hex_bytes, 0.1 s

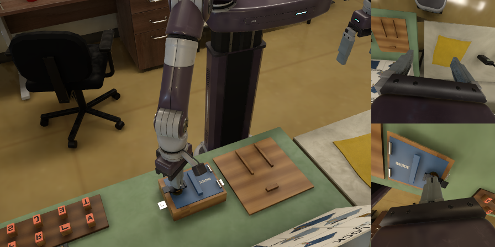R -39 731 528, 1 100 0, -57 1 -82, 2. L 454 494 763, 0 100 0, 95 0 30, 94. Base. Camera 818, -1 70 72, 100 2 0

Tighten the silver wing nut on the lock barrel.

8008008007F9805AD6FFF800800800800800800000800800800
